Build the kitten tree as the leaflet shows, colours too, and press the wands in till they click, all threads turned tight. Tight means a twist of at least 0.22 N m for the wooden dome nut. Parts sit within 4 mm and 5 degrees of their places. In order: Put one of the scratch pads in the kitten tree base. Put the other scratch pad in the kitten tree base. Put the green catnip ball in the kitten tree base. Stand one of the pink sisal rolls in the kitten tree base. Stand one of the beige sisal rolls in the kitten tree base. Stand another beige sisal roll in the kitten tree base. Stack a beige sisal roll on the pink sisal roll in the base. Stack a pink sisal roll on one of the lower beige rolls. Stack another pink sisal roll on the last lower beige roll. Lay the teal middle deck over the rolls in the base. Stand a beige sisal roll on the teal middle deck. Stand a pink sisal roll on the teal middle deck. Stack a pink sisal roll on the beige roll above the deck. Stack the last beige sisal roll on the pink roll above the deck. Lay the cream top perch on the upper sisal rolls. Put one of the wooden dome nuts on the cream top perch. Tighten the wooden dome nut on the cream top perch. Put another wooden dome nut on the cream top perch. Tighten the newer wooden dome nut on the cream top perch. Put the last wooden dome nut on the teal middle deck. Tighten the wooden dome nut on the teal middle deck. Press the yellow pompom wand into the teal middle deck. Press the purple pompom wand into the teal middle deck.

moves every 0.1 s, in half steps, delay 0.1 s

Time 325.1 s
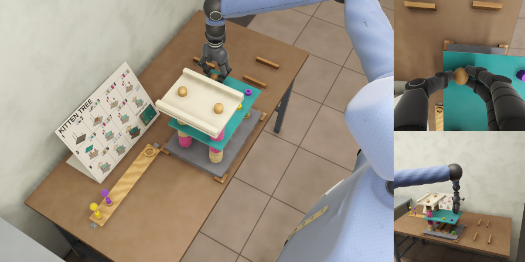C556 R516820540501600499581499441021t500478675i515521677m485523678e614693518

R503496499500598500500t500510497
R503496497501596498500e501522503
R503494497501596498500
R503496497500598500500t500509497
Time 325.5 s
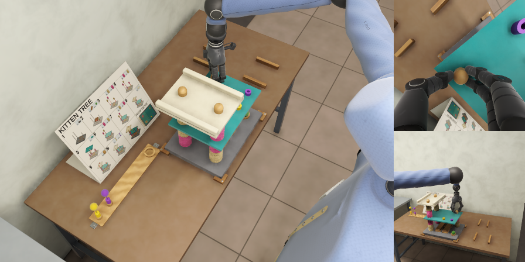C556 R517820540501600499520499402022t500477676i515521677m485523678e616698518

R504496495502598501500t500508497i500495498m500490497e509520500
R504496495500598500500t500507497m500491497
R502496495500596500500
R502496495500594500500e497518501
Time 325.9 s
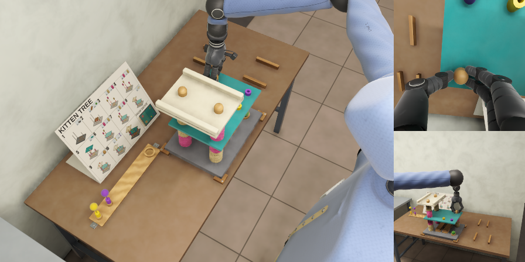C556 R517820540500600499448500415022t500478676i515521677m485523678e618702518

R502494496500594500500t500509497i500494498m500490497
R500494496500594500500t500510496m500489496
R500494496500592500500i500493498
R500496496500592500500e496516500
